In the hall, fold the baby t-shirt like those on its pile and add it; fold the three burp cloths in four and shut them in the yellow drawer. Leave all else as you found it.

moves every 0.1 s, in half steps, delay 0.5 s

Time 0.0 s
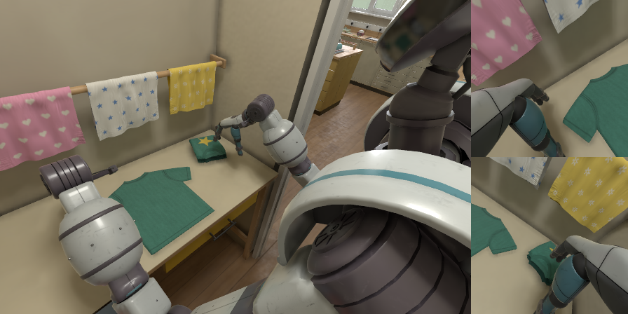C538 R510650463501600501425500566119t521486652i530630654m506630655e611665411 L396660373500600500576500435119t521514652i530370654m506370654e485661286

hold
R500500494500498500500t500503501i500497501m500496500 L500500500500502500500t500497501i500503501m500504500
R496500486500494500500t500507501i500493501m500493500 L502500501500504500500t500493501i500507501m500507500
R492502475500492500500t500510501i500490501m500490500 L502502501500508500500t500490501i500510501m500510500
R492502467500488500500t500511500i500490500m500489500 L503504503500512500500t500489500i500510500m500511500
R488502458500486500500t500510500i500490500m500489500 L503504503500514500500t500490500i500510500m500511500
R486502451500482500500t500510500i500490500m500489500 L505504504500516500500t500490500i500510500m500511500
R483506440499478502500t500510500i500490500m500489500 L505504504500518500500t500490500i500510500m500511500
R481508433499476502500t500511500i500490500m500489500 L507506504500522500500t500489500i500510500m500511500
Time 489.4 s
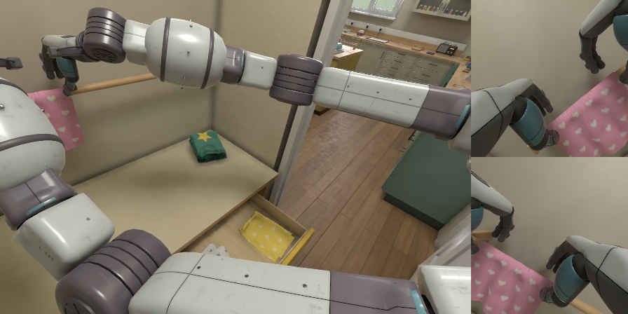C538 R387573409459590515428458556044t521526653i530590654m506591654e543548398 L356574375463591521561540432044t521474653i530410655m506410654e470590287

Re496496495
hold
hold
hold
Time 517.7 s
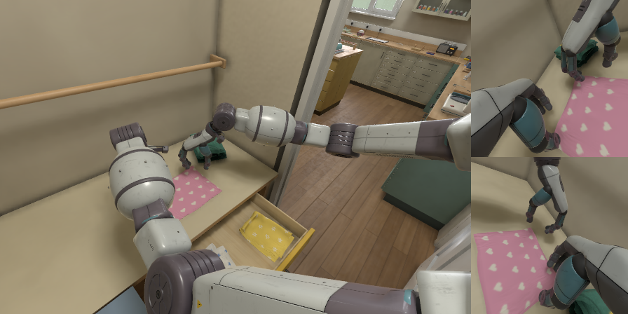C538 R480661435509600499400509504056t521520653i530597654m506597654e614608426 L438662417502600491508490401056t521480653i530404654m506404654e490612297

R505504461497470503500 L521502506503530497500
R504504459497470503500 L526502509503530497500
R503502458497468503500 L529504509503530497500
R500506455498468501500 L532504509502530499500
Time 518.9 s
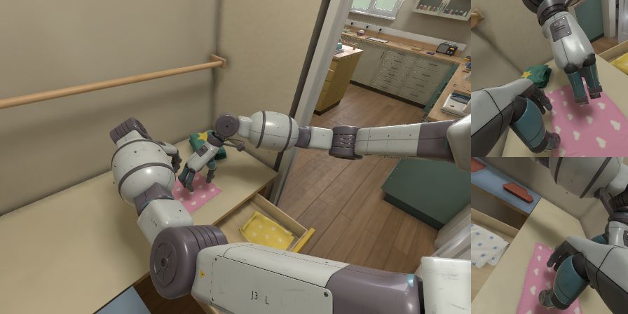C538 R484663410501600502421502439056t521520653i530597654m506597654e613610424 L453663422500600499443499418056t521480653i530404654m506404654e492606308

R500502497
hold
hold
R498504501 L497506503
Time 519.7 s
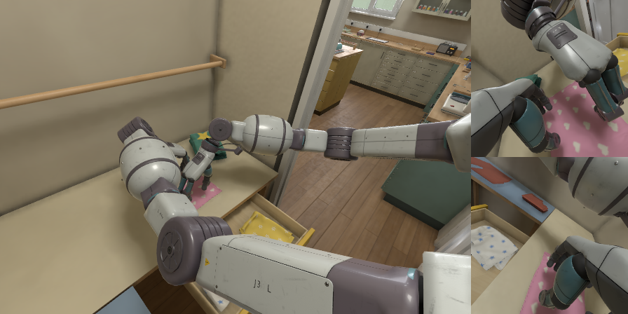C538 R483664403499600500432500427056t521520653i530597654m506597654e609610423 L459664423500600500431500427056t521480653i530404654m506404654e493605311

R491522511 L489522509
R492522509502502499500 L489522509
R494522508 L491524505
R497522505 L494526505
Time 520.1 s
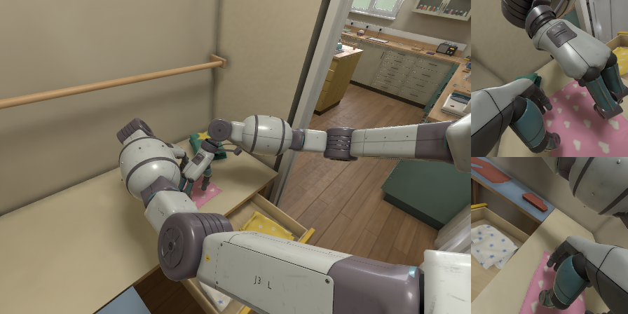C538 R482666404500600501432501427056t521520653i530597654m506597654e608610422 L457666424500600500431500427056t521480653i530404654m506404654e493603314

R498526504 L495526504
R497524503 L497524503
R497520503 L498524501
R498516501 L500518503
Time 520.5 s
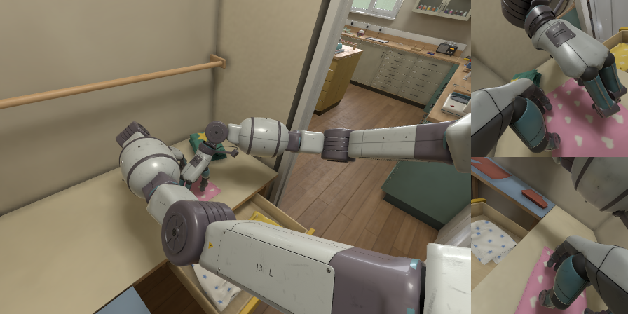C538 R480671406501600501431501428056t521520653i530597654m506597654e605611421 L455671426500600500431500428056t521480653i530404654m506404654e494599319

R500512500 L498510501
R500506500 L498506501
L500504500
L500504500500498500500
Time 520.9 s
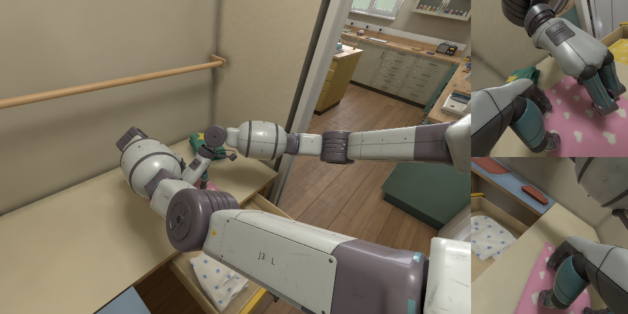C538 R480676407501600501431501428056t521520653i530597654m506597654e604612419 L454677426500600500431500428056t521480653i530404654m506404654e496597323

Ri500500501m500500501
Lm499500501
hold
Rt500504500i500497500m500497500 Lt500496500i500504500m500503500
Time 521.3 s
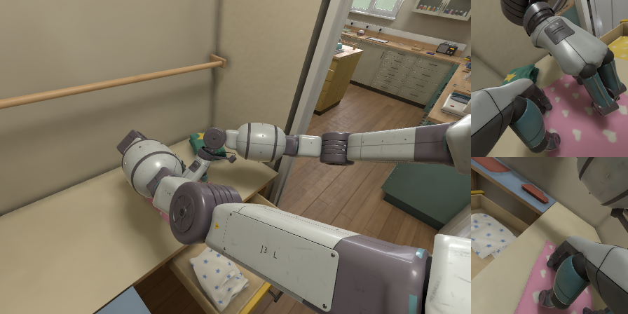C538 R480677407500600501431501428056t521520653i530596654m506596654e604613419 L454678427500600500431500428056t521480653i530404654m506404654e496595325

Rt500505500i500494500m500495500 L497506500t500495500m500505500
Rm500495500 Li500504500
Rt500504500i500494500m500495500 Lt500496500i500504500m500505500
Rt500504500i500494500m500495500 Lt500496500i500504500m500504500
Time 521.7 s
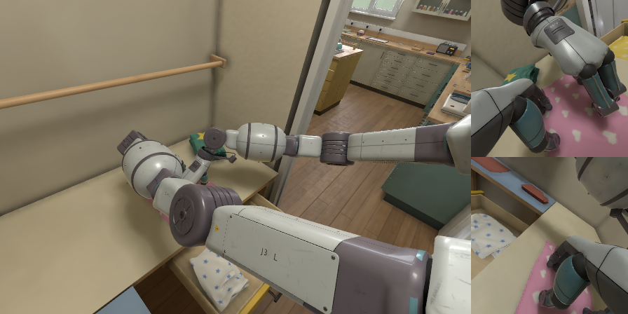C538 R480677407500600501431501428056t521520653i530596655m506596655e604613419 L455678427500600500432500427055t521480653i530405654m506404654e496596324

Ri500494500m500495500 Li500504500m500504500
Rt500504500i500493500m500495500 Lt500496500i500504500m500504500
Rt500504500i500493500m500495500 Lt500495500i500504500m500504500
Rt500504500i500493500m500495500 Li500504500m500504500
Rt500504500i500493499m500495500 Lt500495500i500504500m500504500
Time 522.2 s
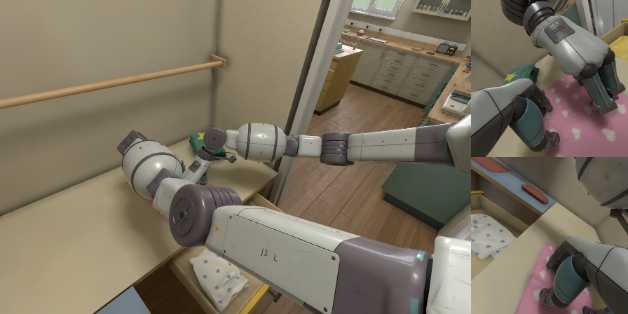C538 R479677407500600501431501428046t521524653i530591655m506590655e604613418 L454678426500600500432500427047t521477653i530410654m506410654e496596324

Rt500505500i500492499m500495500 L498506501t500495500i500504500m500504500
Rt500505500i500493500m500495500 Lt500494500i500504500m500504500
Rt501505500m500495500 Lt500494500i500504500m500504500
Rt501505500i500495500m500495500 Lt500494500i500504501m500504501
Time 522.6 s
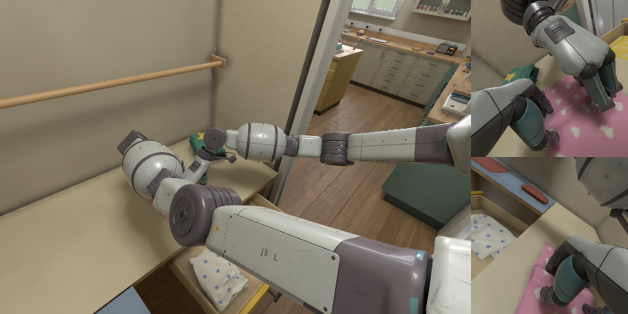C538 R479677407500600501431501428035t521528653i530585655m506584655e604613418 L454678426500600500432500427040t521475653i530415654m506414654e496596324

Rt500505500i500493500m500495500 Lt500494500i500504501m500504501
Rt500505500i500493500m500495500 Lt500493500i500505500m500505500
Rt500506500i500493500m500495500 Lt500494500i500507500m500505500
Rt500506500i500492499m500494500 Lt500494500i500507500m500505500
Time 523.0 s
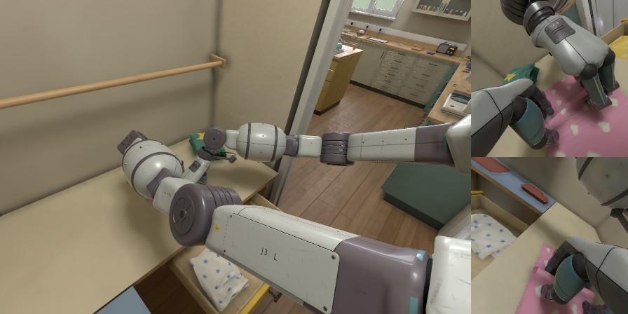C538 R480677407500600501431501428024t521533653i529577655m506578655e604613419 L454678427500600500432500427032t521472653i530419654m506419654e496596324

Rt500506500i500492499m500494500 Lt500493499i500507499m500505500
Rt500506500i500492499m500494500 Lt500493499i500508499m500505500
Rt500507499i500497499m500493499 Lt500493499i500507499m500505499
Ri500494498m500497498 Li500506500m500505500
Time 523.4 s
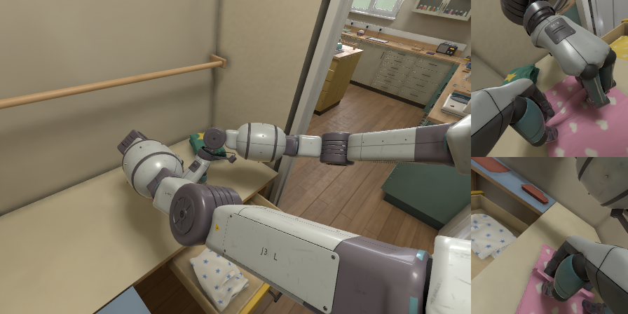C538 R479677407500600501431501428012t521539654i529571656m506571655e604613419 L454678427500600500432500427021t521466654i530425655m506424655e496596324

Rt502522493i499485494m500492496 Lt500498499i500506499m500505499
R501506502t504536485i499476489m501487493 Li500502499m500506500
R501502502t506543480i498472486m501485492 L499504498t500485496i499511496m500504498
R500498503t506542481 L499498498t502470491i499519492m501507496
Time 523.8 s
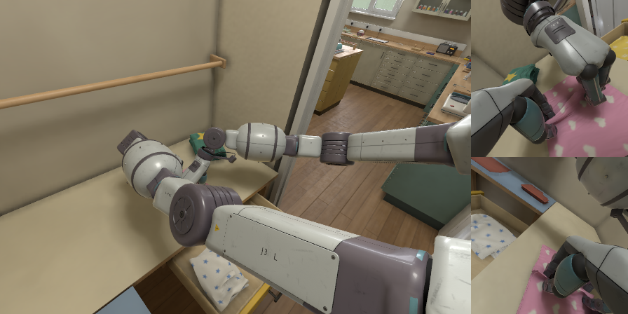C538 R479677407500600501431501428003t521543654i530565656m506566656e604613419 L454678427500600500432500427010t521461654i530432655m506430655e496596324

R500490503 L496492498t504460483i498526487m501511493
R501484502 L497482500t503462483
R502480499 L502478499
R503478497 L503476497i497525487
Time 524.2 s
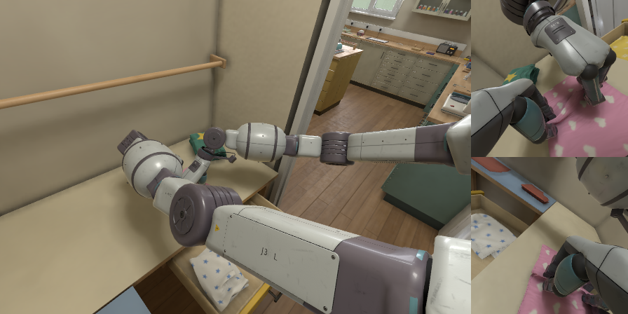C538 R479677407501600501431501428000t520544654i529563655m505565655e604613419 L455678427500600500432500427007t522462654i530435655m506434655e496596324

R502474499m504486493 L502476499t503463483i497526487m501512494
R500470500 L500470500
R502470499 L502470499t503462483
R504472499 L500470497i497527487
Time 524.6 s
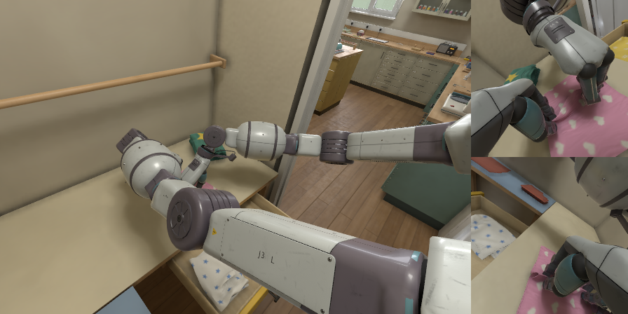C538 R479674408501600502431501428000t521545654i531564655m503564655e605612420 L454675427500600500432500427000t523456653i531437655m506434654e495598321

R506470498 L503468497t503462483
R504468499e503484513 L504466499
R505468496 L504468499e488496489
R505468496 L504470499
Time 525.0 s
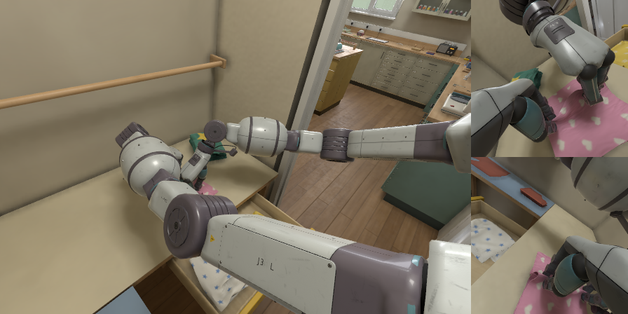C538 R479668407500600502431501428000t522545654i531564655m506564655e605610421 L454669427500600500432500427000t523456653i531437655m507435654e494599319

R505472496 L505470496
R505470496 L506470498
R506468498 L506468498
R509468498 L507470496
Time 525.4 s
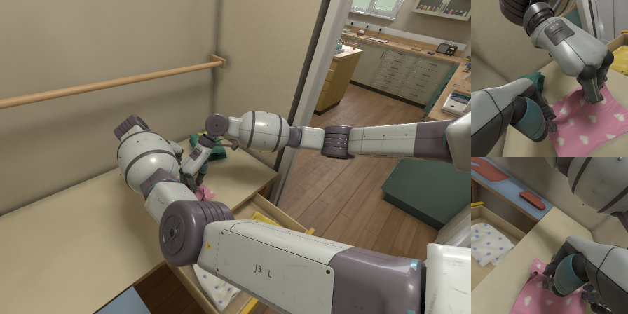C538 R480661407501600502431502428000t522545654i531564655m506564655e606607424 L455662427500600500432500427000t523456653i530437655m507435654e492600316

R510470496 L509472495
R510472494 L510470496
R512472492498498501500 L513470497
R513474494 L514474495
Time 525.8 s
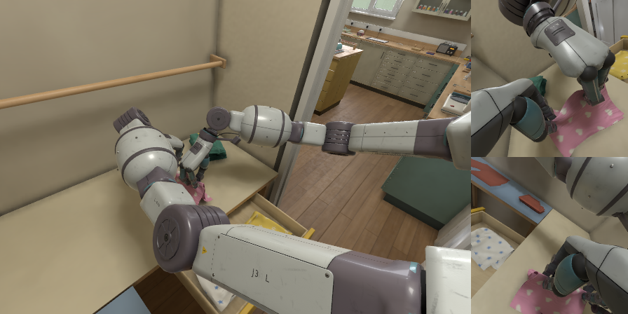C538 R481654406501600502431502428000t522545654i531564655m506564655e607605426 L456655426500600500432500427000t523457653i530437655m507435654e490600313

R512476495 L514478495499502498500
R512478495 L513478497
R509482495 L509480498
R507488496 L507486496
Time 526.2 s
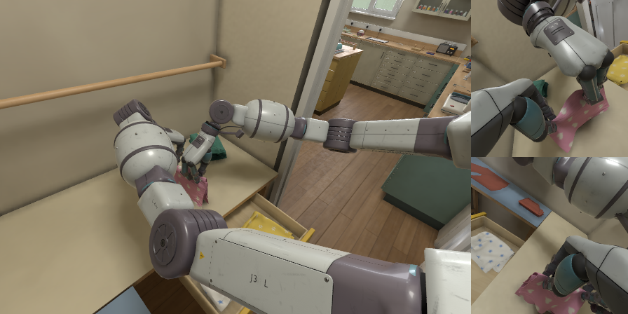C538 R483648405500600502431501428000t522545654i531564655m506564655e609603427 L458648425500600500432500427000t523457653i530437655m507435654e489601311

R506492498 L506492498
R506492498 L504494499500500500500
hold
hold
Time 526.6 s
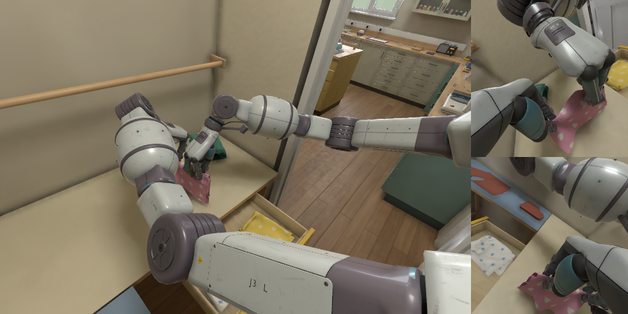C538 R485642404500600501432501427000t522545654i531564655m506564655e611602429 L461643424500600500431500427000t523457653i530437655m507435654e489602310

hold
hold
hold
hold
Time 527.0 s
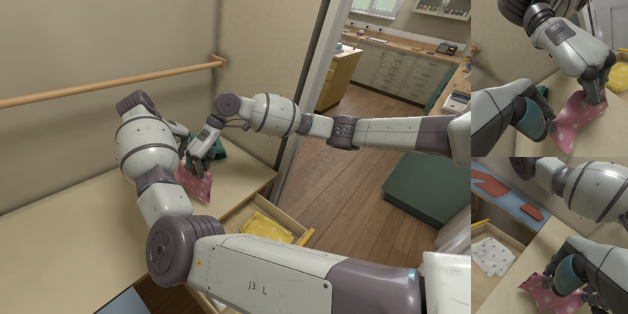C538 R487640404500600501431501427000t522545654i531564655m506564655e611602429 L462641424500600500431500427000t523457653i530437655m507435654e489602309

hold
hold
hold
hold
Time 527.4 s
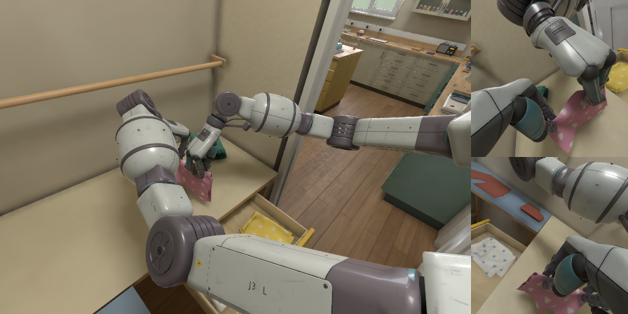C538 R487640404500600501432501427000t522545654i531564655m506564655e611602429 L462641424500600500431500427000t523457653i530437655m507435654e489602309

hold
hold
hold
hold
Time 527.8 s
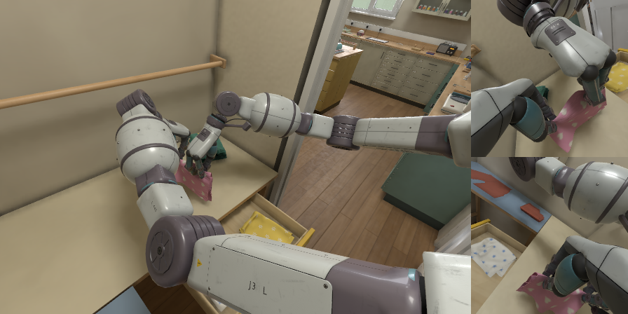C538 R487640404500600501432501427000t522545654i531564655m506564655e611602429 L462641424500600500431500427000t523457653i530437655m507435654e489602309

hold
hold
hold
hold
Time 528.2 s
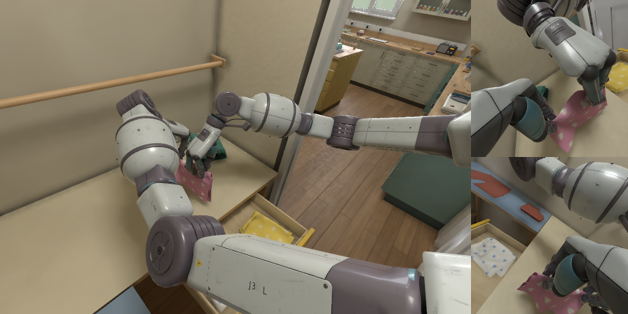C538 R487640404500600501432501427000t522545654i531564655m506564655e611602429 L462641424500600500431500427000t523457653i530437655m507435654e489602309

hold
hold
hold
R506500498 L503500497
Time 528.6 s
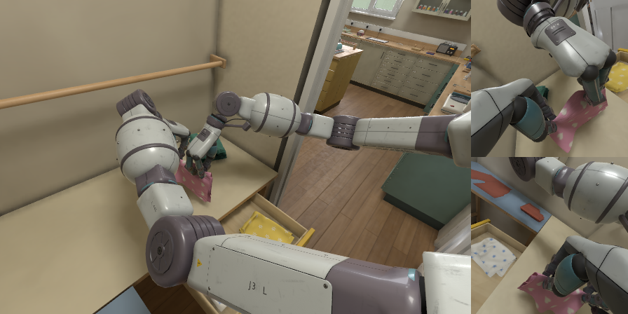C538 R487640404500600501432501427000t522545654i531564655m506564655e611602429 L462641424500600500431500427000t523457653i530437655m507435654e489602309

R509500495 L509498495
R515500492 L516498494
R519498491 L520498493
R526498490 L525500489
R528498489 L528500489
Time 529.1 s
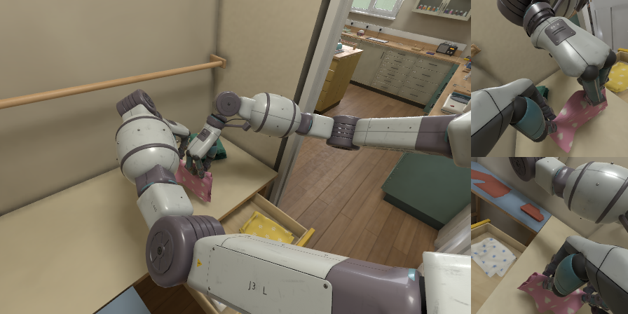C538 R487640404500600501432501427000t522545654i531564655m506564655e612602429 L462641424500600500431500427000t523457653i530437655m507435654e489602309

R531498486497500500500 L532498488
R535498485 L536498487
R541500483e539498511 L539500484
R545498485e542496511 L544500483
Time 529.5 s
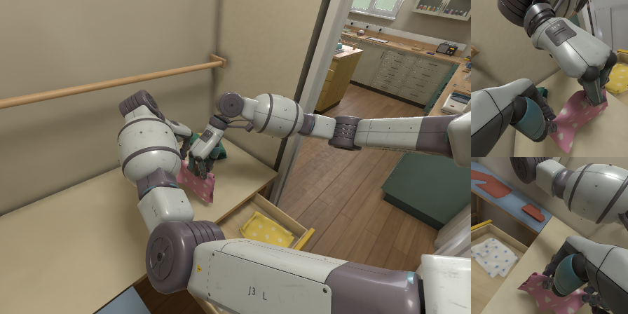C538 R490640402500600501432501427000t522545654i531564655m506564655e616603430 L465641422500600500431500427000t523457653i530437655m507435654e490606306

R548498485 L548500482
R551500482 L552498484
R552500481 L553500485
R552500484 L553502485
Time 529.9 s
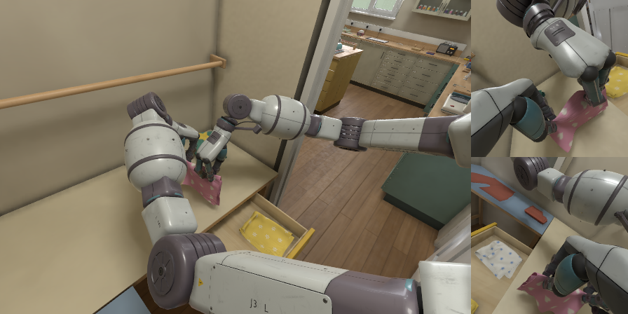C538 R497640399500600500432500427000t522545654i531564655m506564655e623603432 L472640420500600500431500427000t523457653i530437655m507435654e491611302

R552500486 L553502485
R552502486 L553502485
R553502488 L553502488
R553502488 L555502489
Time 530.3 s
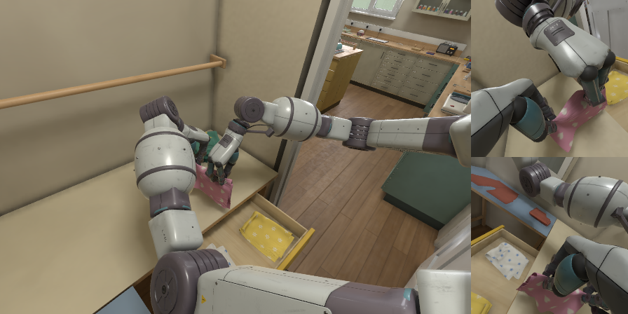C538 R507640396500600500431500427000t522545654i531564655m506564655e633603433 L483640416500600501432500427000t523457653i530437655m507435654e494617297

R553502488 L555504490
R555506489 L555504489
R555506489 L555504489
R555506490 L555504490e500506484
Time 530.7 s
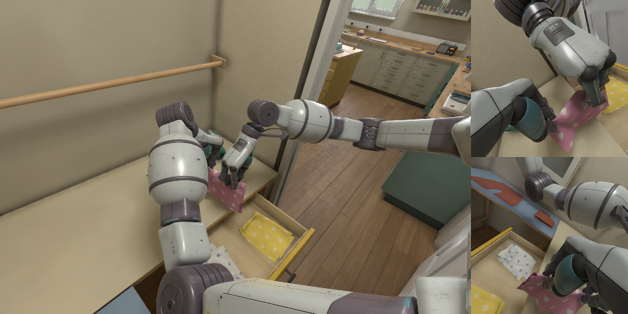C538 R518640392500600500431500427000t522545654i531564655m506564655e643603434 L494640413500600501432500427000t523457653i530437655m507435654e497622293

R553504488 L555506489e486498481
R553506488 L552506489e494502484
R553508488 L555508490
R555508489 L556508488
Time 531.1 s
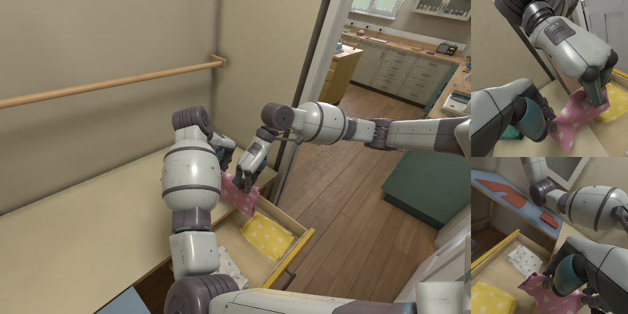C538 R530641390500600500431500427000t522545654i531564655m506564655e655601434 L506641411500600501432501427000t523457653i530437655m507435654e501626291

R558514487 L559514488
R558518487 L559518488
R552520486 L553520488
R546522489 L546522489
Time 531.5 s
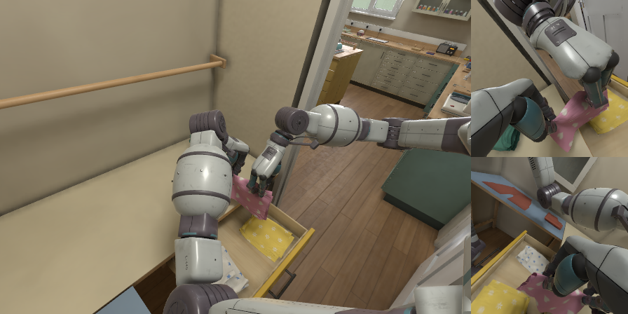C538 R541642388500600500431500427000t522545654i531564655m506564655e666598434 L517642409500600500432500427000t523457653i530437655m507435654e500627287

R537528491 L539526490
R529530491 L530530492
R522532494 L524534495
R519536494 L520538496
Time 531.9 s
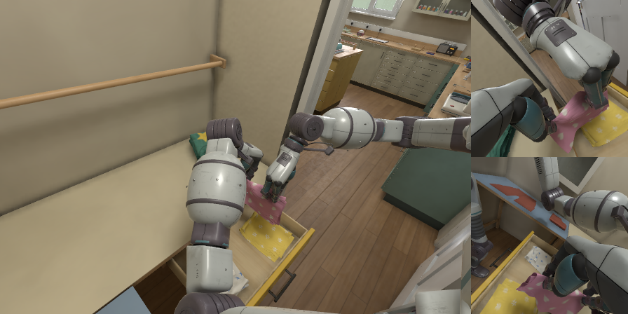C538 R553645385500600500432500427000t522545654i531564655m506564655e678594433 L529645406500600501432501427000t523457653i530437655m507435654e504632285

R514540495 L514540495
R512540495 L512540495
R509536498 L509538498
R507534499 L504536499
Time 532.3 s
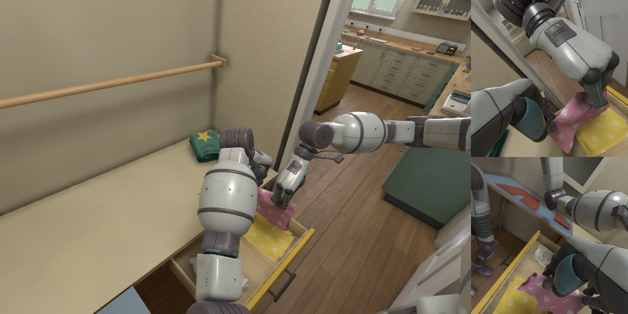C538 R561650383500600500432500427000t522545654i531564655m506564655e685593431 L537651404500600500432501427000t523457653i530437655m507435654e508635282

R504530499 L504532499
R502526499 L503528497
R502520499 L502522499
R502516499 L500516500
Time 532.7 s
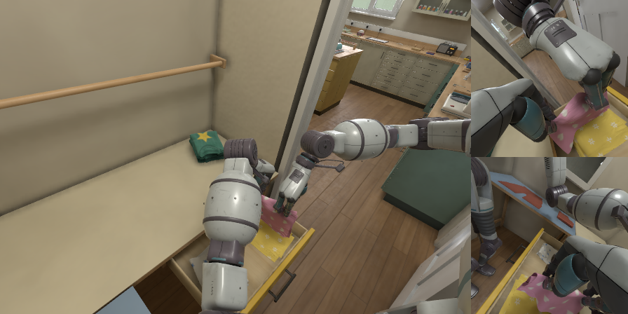C538 R564659382500600500432500427000t522545654i531564655m506564655e687594429 L540659403501600500432501427000t523457653i530437655m507435654e511638280

L500510500
hold
R498500501
hold
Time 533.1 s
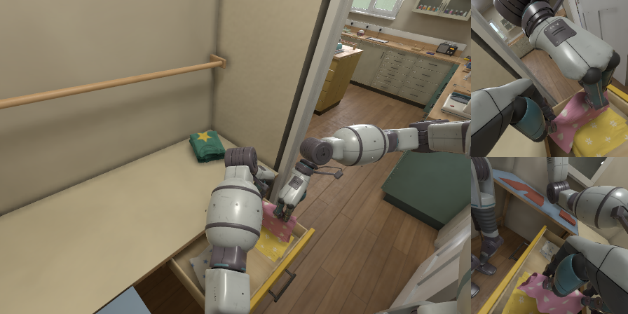C538 R564665382500600500432500427000t522545654i531564655m506564655e688596428 L541666403500600500432501427000t523457653i530437655m507435654e513639278

hold
hold
R499504498 L500504500
R499508498 L499508498
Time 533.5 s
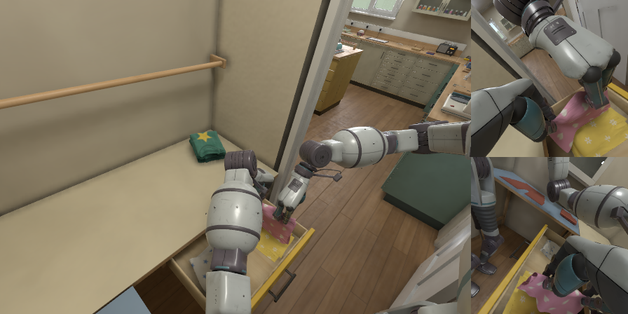C538 R564666382500600500432500427000t522545654i531564655m506564655e688596428 L541667403500600501432501427000t523457653i530437655m507435654e513639278

R497512497 L497514497
R496514495 L495516494
R493520492 L493520492
R492522491 L492524491
R488524486e486516496 L488526489
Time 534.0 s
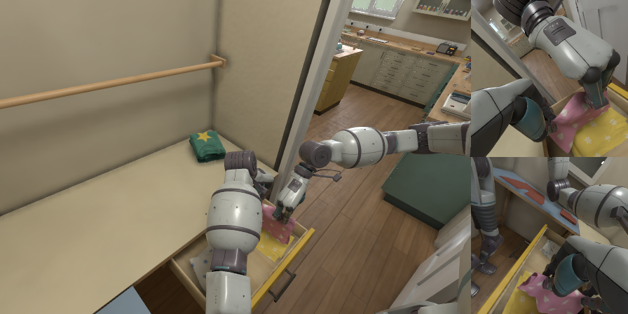C538 R564667381500600500432500427000t522545654i531564655m506564655e687597427 L541668403500600500431501427000t523457653i530437655m507435654e513639277

R486524483 L484526485
R481522482 L481524482
R482520479 L482522479
R479518476 L477518477
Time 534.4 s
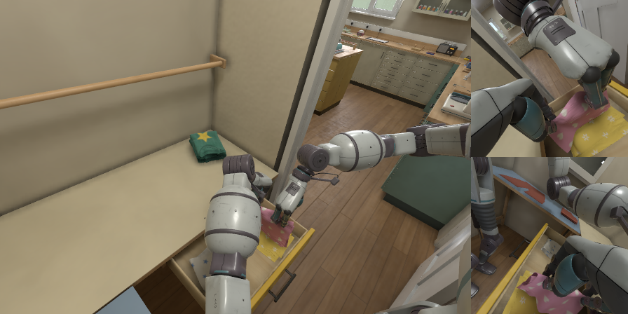C538 R563671380500600500432500427000t522545654i531564655m506564655e686600426 L540672402500600500432501427000t523457653i530437655m507435654e513640275

R479516476 L476514476
R476514476 L478512474
R476514476 L478514474
R476514476 L476514476
